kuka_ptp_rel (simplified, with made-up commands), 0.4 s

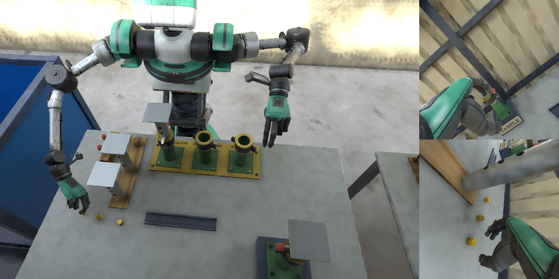R joints 80 58 -94 70 -57 26 86, 654 -348 63, 51 -20 -84, 35 94 -1, 40, tips 15 19 125, 24 75 126, 7 74 125, -10 41 66, -21 39 60. L joints 98 106 -71 129 75 -42 28, 487 372 394, 48 -5 -88, -87 8 -48, 66, tips 15 -6 124, 24 -88 125, 6 -88 125, -10 -40 66, -22 -39 59. Torso joints 209. Base. Camera 996 237 1074, -58 -6 -81, -9 100 -1

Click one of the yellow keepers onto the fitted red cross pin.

R: PTP_REL {A1 -4.28, A2 -2.60, A3 2.11, A4 -3.53, A5 2.52, A6 -1.37, A7 -4.47}
R: GRIP(40.0)
L: PTP_REL {A1 0.02, A2 0.04, A3 0.02, A4 0.05, A5 0.02, A6 -0.01, A7 0.00}
L: GRIP(66.9)
